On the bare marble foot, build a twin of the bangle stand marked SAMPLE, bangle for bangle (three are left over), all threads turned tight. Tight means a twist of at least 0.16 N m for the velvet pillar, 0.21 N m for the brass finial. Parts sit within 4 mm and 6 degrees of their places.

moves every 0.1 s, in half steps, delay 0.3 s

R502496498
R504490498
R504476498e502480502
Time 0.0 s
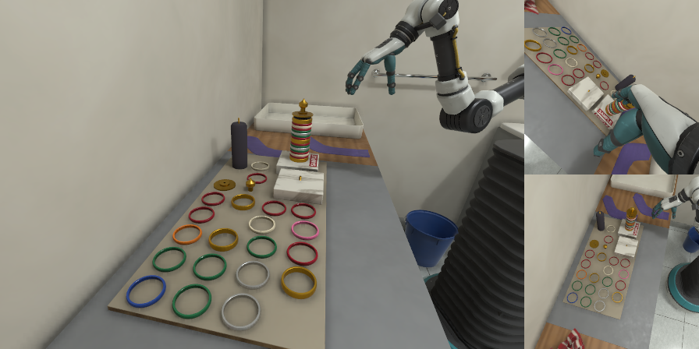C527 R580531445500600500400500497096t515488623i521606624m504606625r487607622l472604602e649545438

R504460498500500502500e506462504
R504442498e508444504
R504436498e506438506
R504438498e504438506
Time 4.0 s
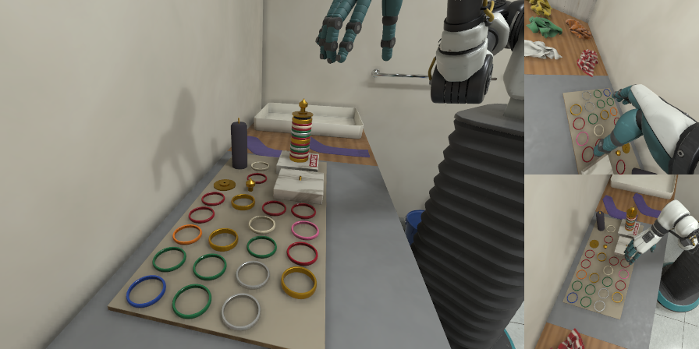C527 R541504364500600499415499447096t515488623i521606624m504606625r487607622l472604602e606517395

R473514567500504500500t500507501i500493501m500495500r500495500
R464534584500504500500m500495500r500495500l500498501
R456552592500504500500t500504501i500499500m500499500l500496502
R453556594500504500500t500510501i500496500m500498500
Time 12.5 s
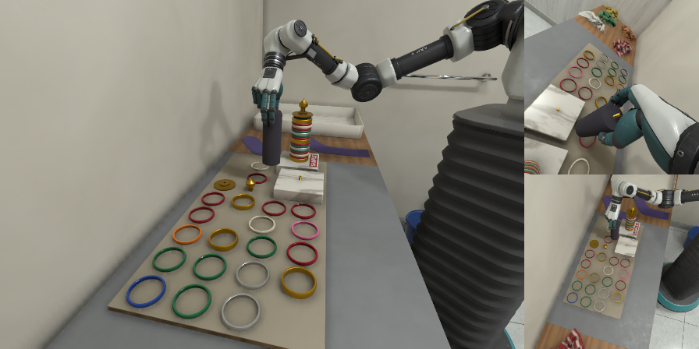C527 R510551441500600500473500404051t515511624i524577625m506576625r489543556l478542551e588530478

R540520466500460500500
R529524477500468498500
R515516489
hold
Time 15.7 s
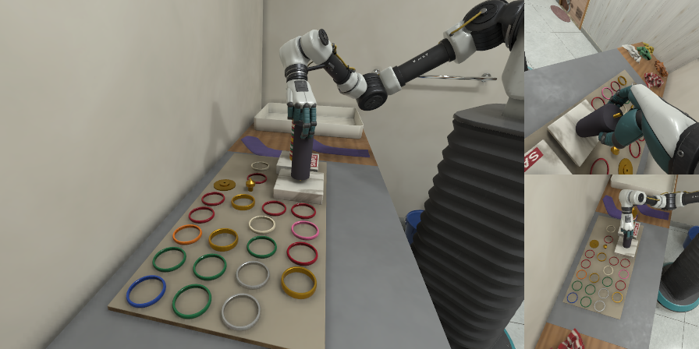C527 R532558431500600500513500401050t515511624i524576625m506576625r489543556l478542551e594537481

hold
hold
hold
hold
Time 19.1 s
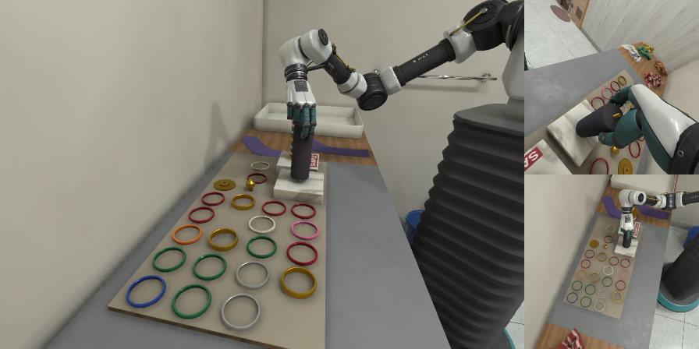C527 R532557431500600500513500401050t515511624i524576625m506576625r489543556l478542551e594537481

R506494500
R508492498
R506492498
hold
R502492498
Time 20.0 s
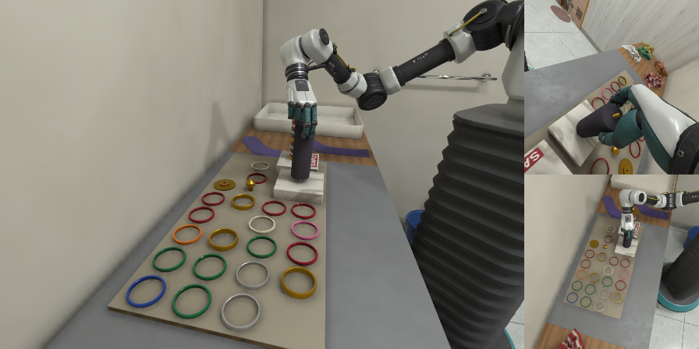C527 R532557431501600500513500401050t515511624i524576625m506576625r489543556l478542551e594537482

hold
R502500500
R502500500
hold
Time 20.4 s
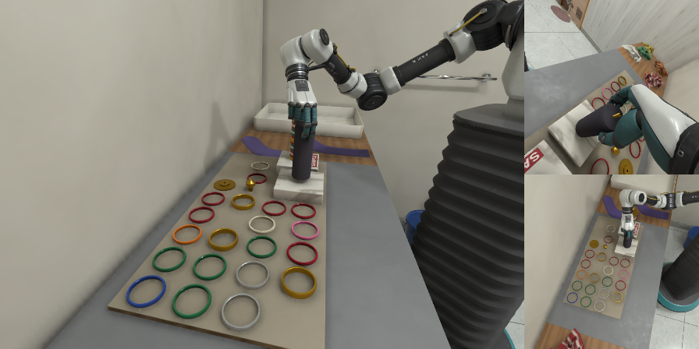C527 R532557431501600500513500401050t515511624i524576625m506576625r489543556l478542551e595538482

R504498498
R502496496
hold
R500494498
R500492498
R500492498
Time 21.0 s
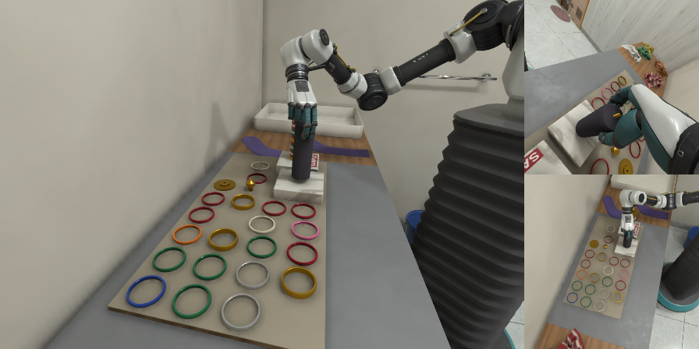C527 R532557431500600500513500401050t515511624i524576625m506576625r489543556l478542551e594538481

R500492498
R500492502
hold
R502494502
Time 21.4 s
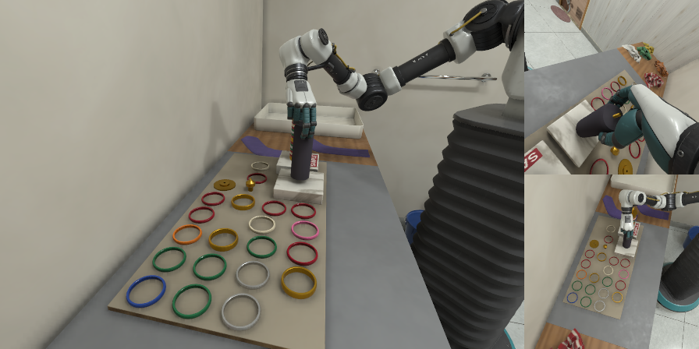C527 R532557431501600500513500401050t515511624i524576625m506576625r489543556l478542551e594537480

R504498500
hold
R504500500
hold
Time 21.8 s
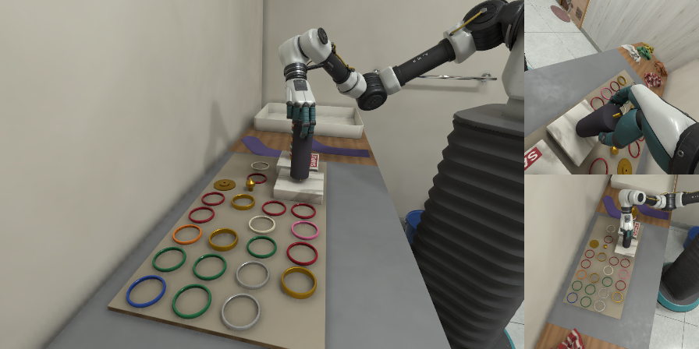C527 R531557431501600500513500401050t515511624i524576625m506576625r489543556l478542551e594537480

R502500500
hold
R504500498
hold
R504496502
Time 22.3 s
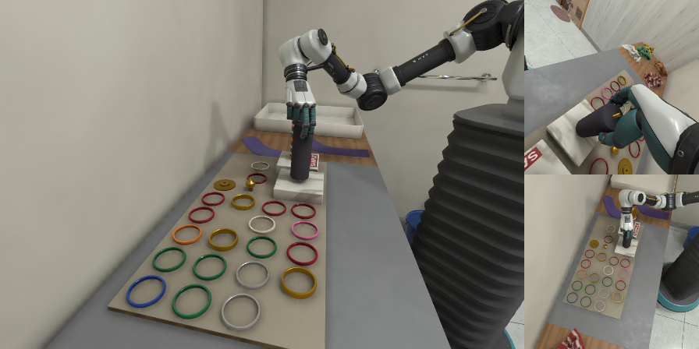C527 R531557431500600500513500401050t515511624i524576625m506576625r489543556l478542551e594537480

hold
R502494502
R504492502
hold
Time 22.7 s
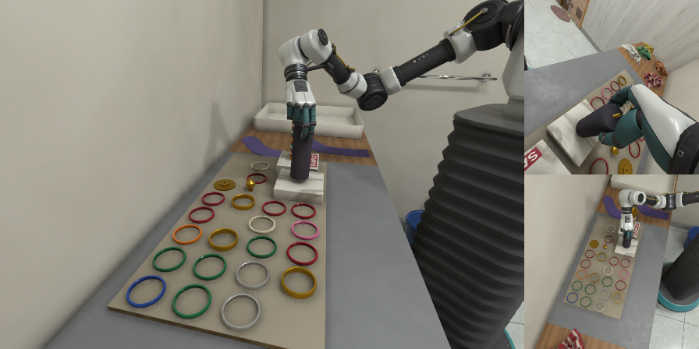C527 R532557431501600500513500401050t515511624i524576625m506576625r489543556l478542551e594537480

R506492502
R508492502
hold
R504496500
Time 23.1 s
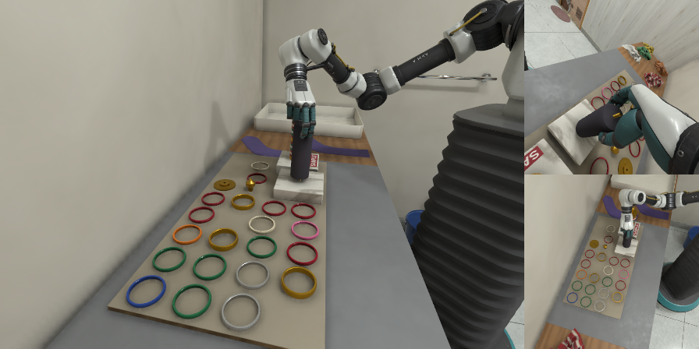C527 R532557432501600500513500401050t515511624i524576625m506576625r489543556l478542551e594537481

hold
R502500498
hold
R504500500
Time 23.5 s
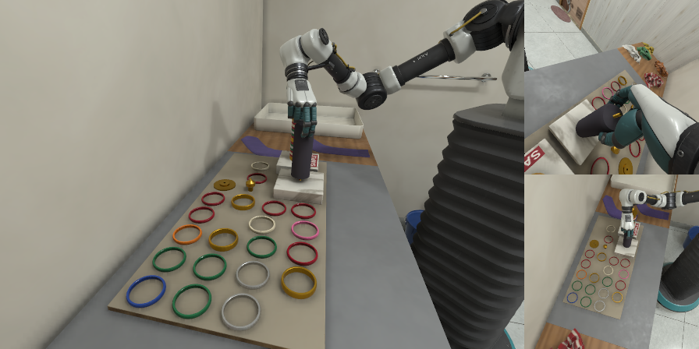C527 R532557432501600500513500401050t515511624i524576625m506576625r489543556l478542551e594537482

R504500500
hold
R502496498
R504494498
hold
R506492496
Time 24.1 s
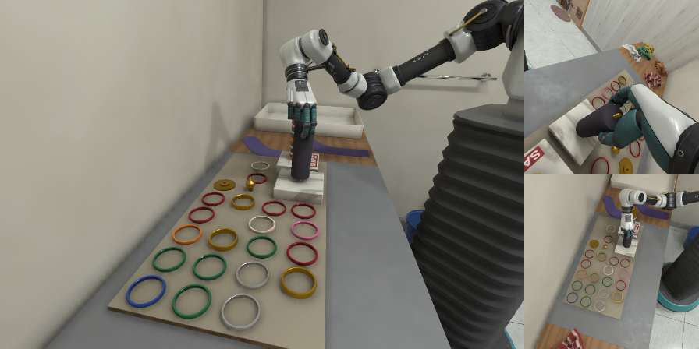C527 R532558432500600500513500401050t515511624i524576625m506576625r489543556l478542551e595537482

R506494496
hold
R504498500
R504498500
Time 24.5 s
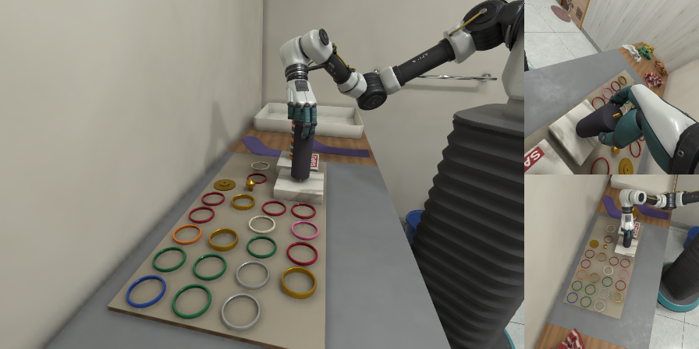C527 R532557432501600500513500401050t515511624i524576625m506576625r489543556l478542551e595537482

R504500500
hold
R500498500
R502496500
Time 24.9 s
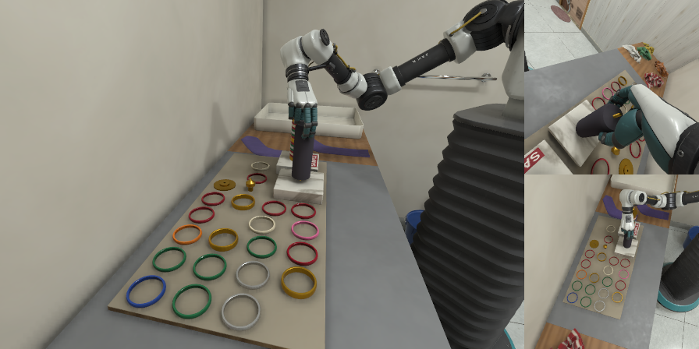C527 R533557432500600500513500401050t515511624i524576625m506576625r489543556l478542551e595538482

R502496498
R504494496
R504492494
hold
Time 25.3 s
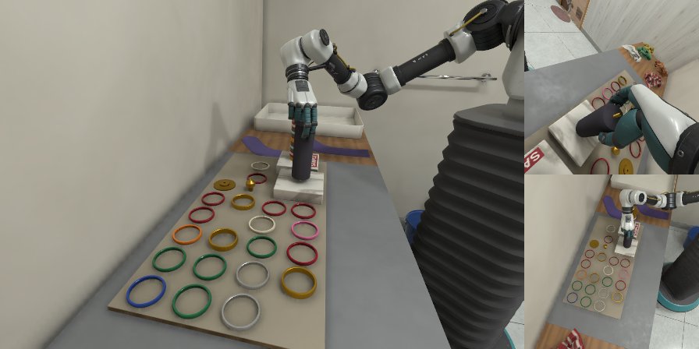C527 R533557432501600500513500401050t515511624i524576625m506576625r489543556l478542551e595537482

R502492496
R500492496
R500492496
R502494496
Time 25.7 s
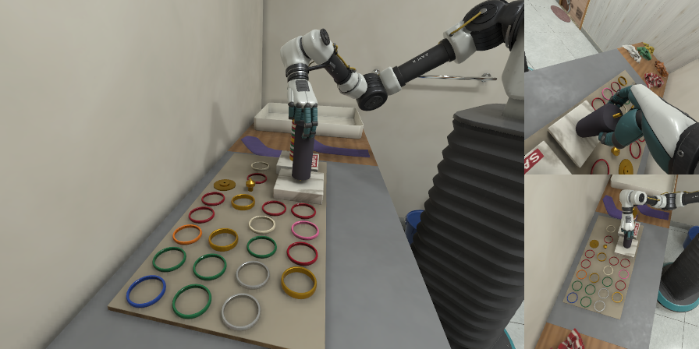C527 R533557431501600500513500401050t515511624i524576625m506576625r489543556l478542551e595538481

R504498498
hold
R504500500
R502498500
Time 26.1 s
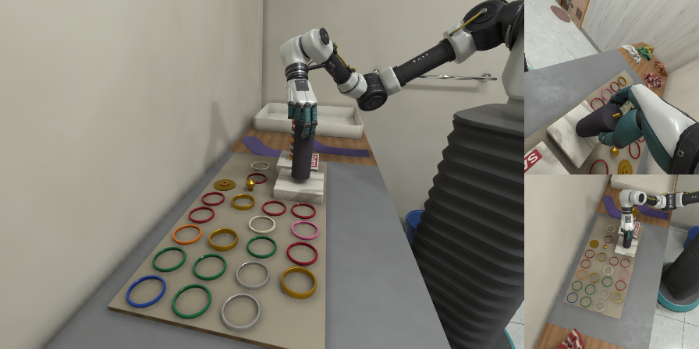C527 R532557430501600500513500401050t515511624i524576625m506576625r489543556l478542551e594538480

R502500500
hold
R504500502
R502496502
R500496502
Ri497488498m501490497
